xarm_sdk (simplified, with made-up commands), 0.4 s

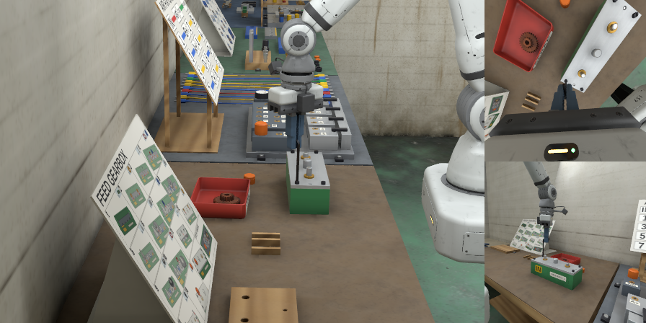R 460 27 155, 0 0 -100, -78 -63 0, 4. Base. Camera 408 1660 672, 9 -94 -33, -99 -10 1
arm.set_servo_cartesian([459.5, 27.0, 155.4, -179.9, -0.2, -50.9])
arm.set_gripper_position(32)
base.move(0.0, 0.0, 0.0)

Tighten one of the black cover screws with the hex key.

arm.set_servo_cartesian([452.1, 23.1, 154.7, -180.1, -0.1, -81.4])
arm.set_gripper_position(3)
base.move(-0.2, 0.0, 0.0)
